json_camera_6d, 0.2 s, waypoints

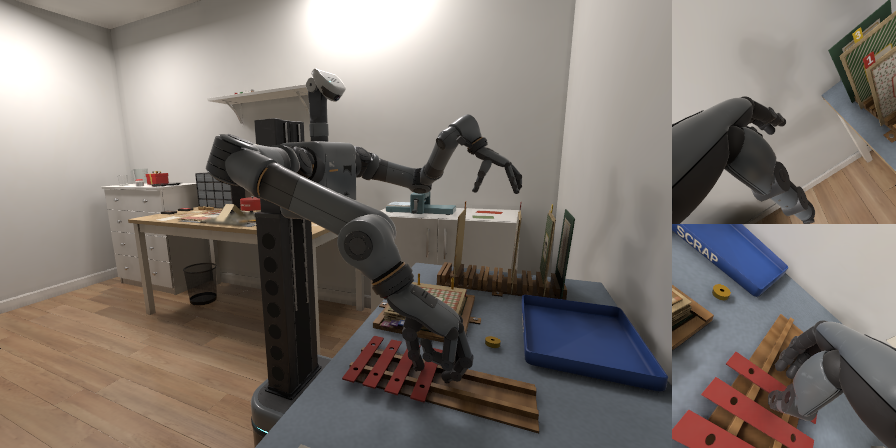R 151 218 535, 2 98 20, 90 7 -43, 27, tips 17 25 123, 25 68 125, 6 68 124, -13 41 66. L 507 -111 1096, 3 98 19, -89 -6 46, 96, tips 17 13 122, 29 -106 123, 6 -107 125, -18 -107 121. Base. Camera 348, -3 -98 -19
{"right": {"position": [0.151, 0.218, 0.535], "rotation": [0.432, -0.193, 0.881, 0.902, 0.067, -0.427], "gripper": 0.027, "thumb": [0.017, 0.025, 0.123], "index": [0.025, 0.068, 0.125], "middle": [0.006, 0.068, 0.124], "ring": [-0.013, 0.041, 0.066]}, "left": {"position": [0.507, -0.111, 1.096], "rotation": [-0.459, 0.184, -0.869, -0.888, -0.060, 0.456], "gripper": 0.096, "thumb": [0.017, 0.013, 0.122], "index": [0.029, -0.106, 0.123], "middle": [0.006, -0.107, 0.125], "ring": [-0.018, -0.107, 0.121]}, "base": [0.000, 0.000, 0.000]}

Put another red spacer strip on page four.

{"right": {"position": [0.151, 0.218, 0.534], "rotation": [0.434, -0.191, 0.880, 0.901, 0.066, -0.430], "gripper": 0.027, "thumb": [0.017, 0.025, 0.123], "index": [0.026, 0.068, 0.125], "middle": [0.006, 0.069, 0.124], "ring": [-0.013, 0.041, 0.067]}, "left": {"position": [0.507, -0.111, 1.096], "rotation": [-0.459, 0.184, -0.869, -0.888, -0.060, 0.456], "gripper": 0.096, "thumb": [0.017, 0.013, 0.122], "index": [0.029, -0.106, 0.123], "middle": [0.006, -0.107, 0.125], "ring": [-0.018, -0.107, 0.121]}, "base": [0.000, 0.000, 0.000]}
